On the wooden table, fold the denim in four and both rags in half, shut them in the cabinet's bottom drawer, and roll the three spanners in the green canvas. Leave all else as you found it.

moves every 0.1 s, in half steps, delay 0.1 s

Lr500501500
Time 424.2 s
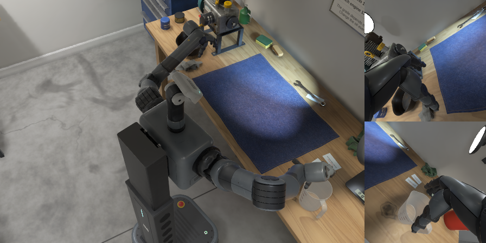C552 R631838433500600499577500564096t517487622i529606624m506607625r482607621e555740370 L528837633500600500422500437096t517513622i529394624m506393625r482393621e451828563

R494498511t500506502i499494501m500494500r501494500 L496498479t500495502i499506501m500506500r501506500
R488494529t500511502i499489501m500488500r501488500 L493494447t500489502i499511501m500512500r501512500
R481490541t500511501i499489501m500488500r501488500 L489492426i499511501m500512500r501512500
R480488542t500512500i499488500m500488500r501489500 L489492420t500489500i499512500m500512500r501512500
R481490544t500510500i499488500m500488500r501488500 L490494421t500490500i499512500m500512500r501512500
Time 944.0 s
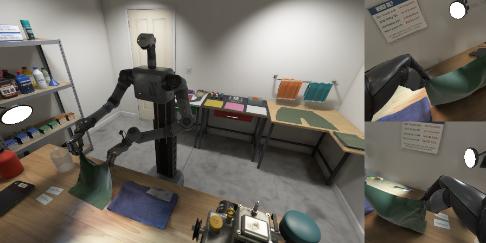C529 R339678451535579449469458414000t516542623i524552625m506549625r487548621e352644582 L395678431457586474531542585000t514458624i524451625m506448625r487452621e511637483

R510522529496500501500 L510522527496500503500
R510520527496500501500 L510522527496500503500
R510520525494500501500 L510522527494500501500
R510522527494500503500 L510522529494500501500e508508517
R510520527 L508518525496500503500
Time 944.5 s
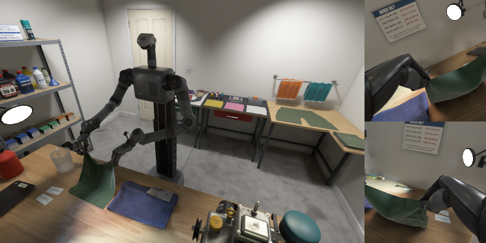C529 R342683457534577446470455416000t516542623i524552625m506549625r487548621e353643588 L397683438456585470530545584000t514458624i524451625m506448625r487452621e514640488

R506512517498500500500 L506512515
hold
hold
hold
hold
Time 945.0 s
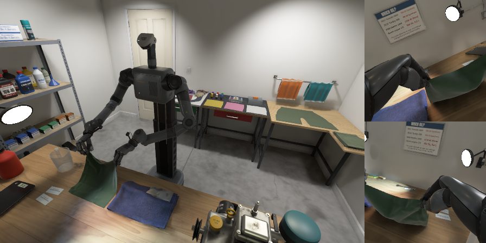C529 R343686461534576445470453417000t516542623i524552625m506549625r487548621e353642592 L399686441455584469530547583000t514458624i524451625m506448625r487452621e515641490

R500500500
hold
hold
hold
R500502502 L500502502
R501510510498500502500 L503510510498500500500
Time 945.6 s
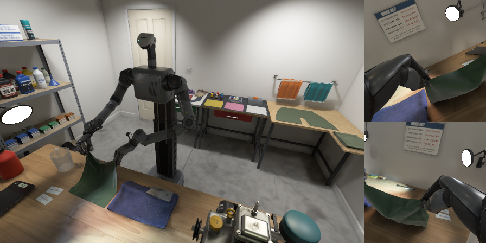C529 R343686461534576445470453417000t516542623i524552625m506549625r487548621e353642591 L399686441455584469530547583000t514458624i524451625m506448625r487452621e515641490

R503520520496500503500 L507520519496500501500
R504524526496500501500 L510524525496500501500
R504524526496500501500e464468515 L510524525496500501500
R506524525496500503500 L508526525496500501500
R503526524496500503500 L507526523496500503500
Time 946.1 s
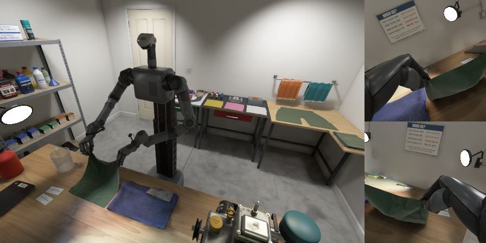C529 R344691466532575443471450418000t516542623i524552625m506549625r487548621e348638595 L401691446455583466530549582000t514458624i524451625m506448625r487452621e516643494

R503526524e447450493 L509526523496500503500
R501524524496500501500e461462493 L509524523496500501500
R504524526496500501500e477476495 L507524523496498501500
R504524526496500503500 L508524525496500501500
R506524525496500503500 L510524525496500501500
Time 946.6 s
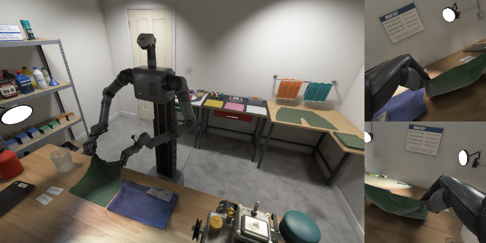C529 R345699474531574440471447420000t516542623i524552625m506549625r487548621e338628595 L403699453454581463529553580000t514458624i524451624m506448625r487452621e516645499

R506526525496500501500 L509526523496500503500
R505526522496500501500 L507524523496500503500
R507526521496500503500 L507526523e499502504
R509526521 L507526521496500501500
R509526523496500501500 L509524521
